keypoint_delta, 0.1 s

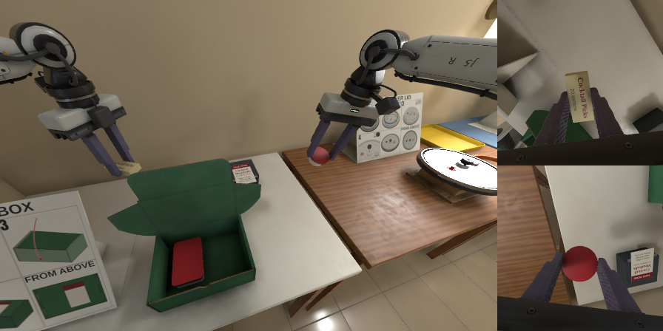R 216 291 400, -13 99 11, -99 -14 4, 57. L -336 285 336, 0 100 0, 24 0 97, 34. Base. Head 3 40. Camera 528, 0 64 76, 100 0 0

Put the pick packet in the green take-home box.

R501499493490495525514505483 L540462487497500491503500509 B500500500 E499500
